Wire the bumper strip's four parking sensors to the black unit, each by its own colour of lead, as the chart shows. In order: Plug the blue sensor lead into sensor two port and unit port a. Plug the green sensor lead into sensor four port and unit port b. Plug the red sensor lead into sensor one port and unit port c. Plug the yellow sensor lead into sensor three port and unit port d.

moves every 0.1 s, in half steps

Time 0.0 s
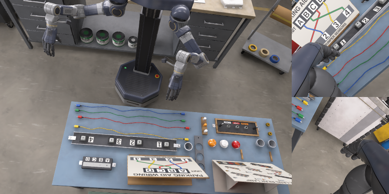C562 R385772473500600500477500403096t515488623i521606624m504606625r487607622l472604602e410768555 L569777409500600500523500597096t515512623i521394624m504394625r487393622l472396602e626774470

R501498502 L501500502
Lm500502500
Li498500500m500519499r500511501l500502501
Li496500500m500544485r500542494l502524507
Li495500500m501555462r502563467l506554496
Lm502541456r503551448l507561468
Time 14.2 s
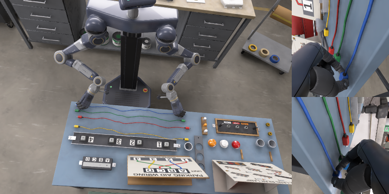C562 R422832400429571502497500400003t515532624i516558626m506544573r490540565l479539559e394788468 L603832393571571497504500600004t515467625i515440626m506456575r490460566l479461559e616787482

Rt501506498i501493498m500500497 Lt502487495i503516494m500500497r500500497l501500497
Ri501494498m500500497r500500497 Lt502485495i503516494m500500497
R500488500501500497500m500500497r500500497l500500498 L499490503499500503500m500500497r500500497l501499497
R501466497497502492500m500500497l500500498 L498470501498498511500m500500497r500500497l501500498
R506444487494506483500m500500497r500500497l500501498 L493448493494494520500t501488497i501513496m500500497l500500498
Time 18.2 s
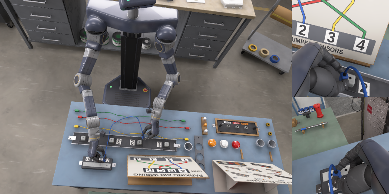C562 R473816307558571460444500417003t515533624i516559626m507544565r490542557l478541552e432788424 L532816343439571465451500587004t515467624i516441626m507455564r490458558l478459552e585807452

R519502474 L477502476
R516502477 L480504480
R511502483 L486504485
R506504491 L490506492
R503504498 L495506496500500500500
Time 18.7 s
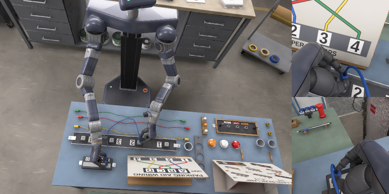C562 R476818301558571460444500417003t515533624i516559626m507544565r490542557l478541552e437783419 L528818338439571466451500587004t515467624i516441626m507455564r490458558l478459552e584806446

R501508502 L498508501
R499512503 L499510503
R501508504 L499510503
Ri501493498 Lm500501501l500500501
Rt500507498i501491497 Lt500491497i501509497
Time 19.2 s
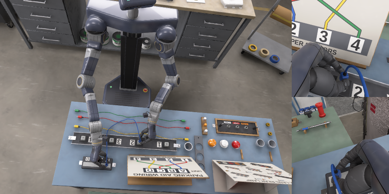C562 R476819301558571460443500417003t516533624i516559626m507544565r490542557l478541552e438784419 L528820338439571465451500587003t516466624i516441626m507456564r490458558l478459552e583806446

Rt500508498i501490496m500501499r500500499 Lt500490497i501510497m500500499r500499499l500499500
Rt500510498i501488496m500501498r500501499l500501499 Lt500488496i502512496r500499498
Rt500511497i502488496 Lt500487496i502513496l500500499
Rt500513496i502487496 Lt500486496i502514495
Rt500514495i502487495r500500499 Li503515495
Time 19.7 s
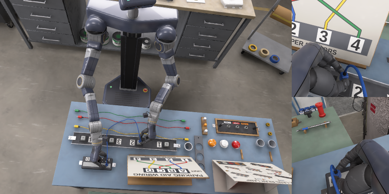C562 R476820301558571460444500417003t516533624i516558626m507545563r490543557l478542551e438784419 L528820338439571465451500587003t516466624i516441626m507455563r490457556l478459551e583806446

R498504501t502522492i504479491 L499506503t502478491i504523490
R498508501t503529487i506471485 L498510504t503470486i506530485
R499512503t503530487i506470485 L498512504t503469486i504531484
R499516503t502531486 L498516501i503532484
R499520503i506470484 L497520502e502498499
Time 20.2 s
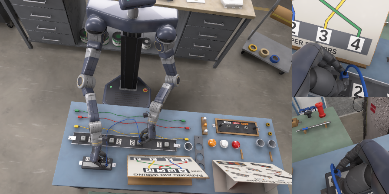C562 R476820301559570460443500417002t516534624i516557625m507545563r490543556l478542551e438784419 L528820339438570465451501587001t516465624i517442626m507455563r490457556l478459551e583806447

R499522506 L498522504
R499524506 L498524504
R498528504 L495528503
R499530503 L495528503
hold
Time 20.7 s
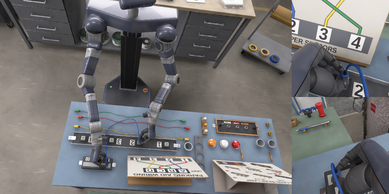C562 R476822301559570459444499417002t517534624i516558625m507545563r490543556l478542551e438784419 L528822339438570464451501587001t517464624i517441626m507455563r490457556l478459551e583806447

R499520506
R499520506
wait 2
R499514503 L497514502
R498504501 L498504501
R500498500 L500498500
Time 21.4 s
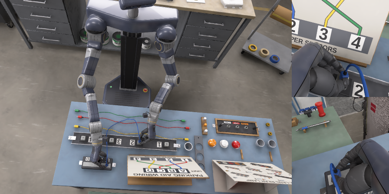C562 R476822301559570460444500417002t517534624i516558625m507545563r490543556l478542551e439784419 L528822339438571465451501587001t516464624i517441626m507455563r490457556l478459551e583806447

R500494500 L500494500
R498492501 L500494500
Lt504471487i505530485m500499499l501499499
hold
Lt505469486i506531484
Rt501526489i505473487 Lt504473488i505527487
R498496501t500511497i502488496 L501498502t502488496i502512496
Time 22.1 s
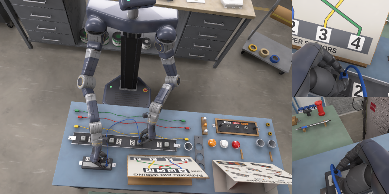C562 R476821301558571460443500418002t515534624i516558625m507545563r490543556l478542551e438784419 L528821338439571466451500587002t515465624i516442626m507454562r490457556l478458551e583806446

R498500501t500499500i500501500 L501500502t500501500i501500500
Rt500498500i500502500 L501502502t500502500i500498500
R499500503t500498500i499503500 L501500502t500502500i500497500
R491488508501500502500t500497500i499504500 L510488508501500497500t500503500i499496500
R479470519501500504500t500495500i499506500m500498503r500500503l501498502 L521472515501502494500t500506500i499493500m500500503r500502503l500501501
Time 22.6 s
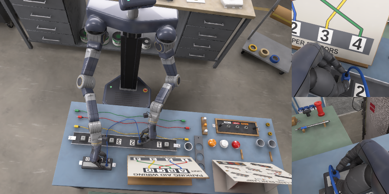C562 R475820302558571460443500418009t515529624i515562626m507545563r490543556l478542551e438784419 L530820339440572466451500587009t515470624i516437626m507454562r490457556l478458551e584806447

R468448528502498511500m500498505r500499504l500499503e459498510 L531452522502504489500t500507500i499495499m500502506r500503504l501502505
R464430536506494517500t500499500m500499508r500497505l501498505e453488505 L539434527506506480500t500503500m500502508r500502506l500502504
R464424540509492525500r500498505l500499504e457480500 L539430527506508472500m500501504l501502506e545462466
R467428545511490531500m500500504r500500504e463474498 L537434524508510468500t500498500m499500502r500500502l500501504e546452460
R466444553512490533500m500500502r500501503l500500502e463478502 L540446524510510467500m499500502r500500502l500501504
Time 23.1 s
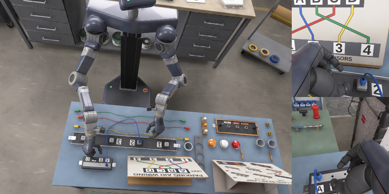C562 R465802312543585468449494414012t516527624i515566626m507543572r490541563l478540557e426781422 L541804345455585473458506590014t515473624i515433625m506456570r490460562l479461558e593799442

R463464565512490533500m499500502r500500502l500500502e462488511 L545460528509510466500r500500502l500500502
R461482576512490533500r500500502 L552476533509510466500i500501500m500500502r500500502
R460492581512488533500m500501502l500500501 L559486536509510466500m500500502r500500502
R459498584513488535500r500499501l501500501 L561494539507512467500m500500502r500500502
R459498584513490535500r500499501e461500528 L562498541507512467500m500500502e536478519
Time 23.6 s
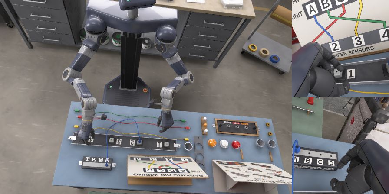C562 R453799333517597480460489409012t516528624i515566626m507544574r490540566l479539559e415782428 L557800355483597483470511595013t515473624i515433625m506457573r490460566l479461559e602791442

R459500584513490535500e461498528 L564498539510510467500
R458500585515490533500e464498528 L563498538510510467500
R458500585514490532500e466500532 L561498539507510467500
R459500584512490533500e466498532 L562498541507510467500
R459500584513490535500e469498532 L562500541509510466500
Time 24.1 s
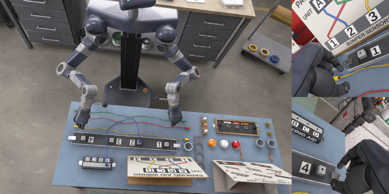C562 R441799356488599491472488405012t516528624i515566626m507544574r490540566l479540559e405782437 L576800365512599490483512598012t515473624i515434625m506457573r490460566l479461559e612786449

R458500585513490535500e469494532 L563500538509510466500
R459502584513490535500e466492536 L562502536509510466500
R458504582513490535500e467492538 L558506538507510467500
R460512578515490533500e470494539 L553518534507510467500
R464524573515492533500e475496538 L546530530509508466500
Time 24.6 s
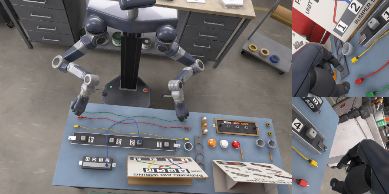C562 R429801378458591499484492402012t516528624i515566626m507544574r490540566l479540559e396781448 L593802375543590494495509600012t515473624i515434625m506457573r490460566l479461559e619781460

R471540562512492533500e481498536 L536546526509508466500
R475558550512490533500e484502534 L529560522508510468500
R480570539511490531500e490504525 L523566516506510470500
R486576530511492528500e497504514 L518566512507510471500
R491566523508494523500 L512556511506508477500
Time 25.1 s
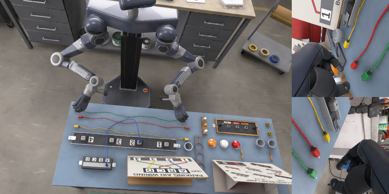C562 R423817389433575503494499400012t516528624i515566626m507544574r490540566l479540559e392782457 L601818379566575495506501600012t515473624i515434625m506457573r490460566l479461559e620782467

R494548516505496516500 L508540509503504483500
R497526509503498508500 L504522507502502492500
hold
hold
hold
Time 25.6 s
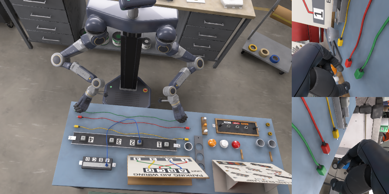C562 R422822391429571503495500400012t516528624i515566626m507544574r490540566l479540559e393782457 L602822380570571495507500600012t515473624i515434625m506457573r490460566l479461559e619782468

R500514500 L500512500
R500528500500498500500 L500526500
R500534500 L500532500499498498500
R500532500 L501532502
R500528500 L498528501
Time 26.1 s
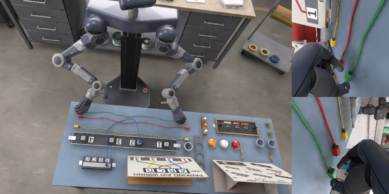C562 R422830390429571503496500400012t516528624i515566626m507544574r490540566l479540559e394784458 L602830380571570496506500600012t515473624i515434625m506457573r490460566l479461559e618785469

R499524503500498500500 L499522503
R499512503 L499512503
hold
hold
R500500500t499503500i500495500 Lt500497500i500504500
Rt500504500i501494500 Lt500496500
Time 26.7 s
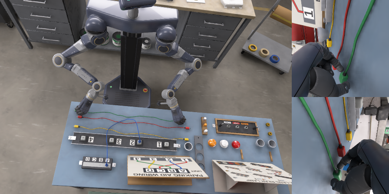C562 R422832390429571502497500400010t515529624i515564626m507544574r490540566l479540559e394785459 L602832380571570496506500600010t515471624i515435625m506457573r490460566l479461559e617786469

Rt500504500i501494500 Lt500496500i500505500
Rt500504500i501494500 Lt500496500i500505500
Rt500503500i501493499 Lt500496500i500505500
Rt500504500i501494499 Li501505500m500500501
Rt500504499i501494498r500500499 Lt500499499i500503499
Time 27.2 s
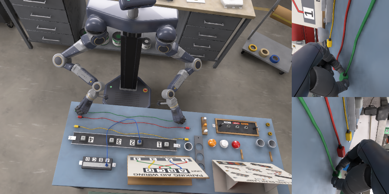C562 R422832390429571502497500400004t515532625i516559626m507544574r490540566l479540559e394785459 L602832380571570496506500600004t515467625i516440626m506457574r490460566l479461559e617786469

Rt501509497i502490496m500500497r500500497l500500498 Lt501493498i501508497m500500499r500500498l500500499
Rt501511496i502487495 Lt501487496i502512495m500500497r500500497l501500497
Rt501507498i501493498m500500497r500500497l500500497 Lt501486495i502513495
R499496503t501505498m500500497r500500497 L498496501t502485496m500500497r500500497
R498476501498502494500i501494498m500500497r500500497l500500498 L498478501499498506500m500500497r500500497l501500498
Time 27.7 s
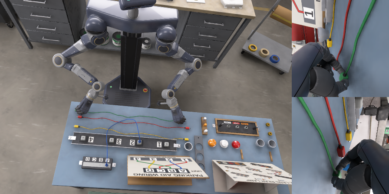C562 R422831390430571502497500400004t515532624i516558626m507544570r490540562l479540556e394785459 L602831380571571496506500600003t515467624i516442625m506457571r490460562l479461556e617786469

R499450498497504488500m500500497r500500497l500501498e488486503 L498454501498496511500t502486496m500500497l500500498e511486498
R501424494494506480500m500500497r500501498l500501498e488484503 L496428501497496517500m500500497r500500497l500500498e514480496
R502408489490508473500e491488504 L488410500494494520500m500500497l500500498e512482492
R505402482489510469500e496492498 L480400499493492526500m500500497r500499497l500499498e508486483
R508406476490510466500t500507499m500500498r499501499l500500499e502494484 L469400496494490530500e504488469
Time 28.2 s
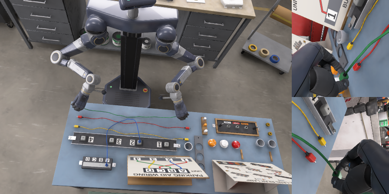C562 R424810387448586501489494401004t515532624i516558625m507544567r490541559l479541554e392782460 L598810379555583496500505600003t515466624i516442625m506456566r490460558l479460553e620782468

R513418465489510464500e507496474 L456412495492490532500m500500497l500499498e498492456
R518436455487510465500e512498464 L440430492493490533500r499499498e491500446
R524456441488512467500e519500456 L421456489493490533500e480508437
R529472431488510467500e525502455 L409478488492490532500m500499498r500499499l500499499e470516436
R533486423489510464500e528506455 L403490487494490530500e462520439
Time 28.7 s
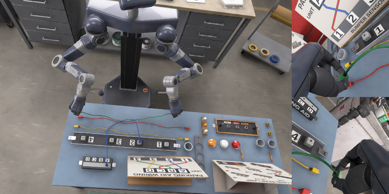C562 R430797373475597495478490403004t515532624i516558625m507544565r490541559l478541553e396781450 L580797377531595494489510599003t515466624i516442625m507456564r490459556l478459551e616783453

R537494418489510464500t502507498r500501499e532508458 L401496488494492530500r500498499e456522440
R539498417487510465500t502509498i501492498m500500499l500501499e532506458 L400498489493492529500e455522446
R539500417485510467500t502510497i501491497r500501498 L400500489491492530500e451522451
R538498415485510467500t501511496i501489496m500501498r500501498l500501498 L401500488492490532500e448520453
R540500414487510465500t501512496i502487496 L401500488494490530500e447518456
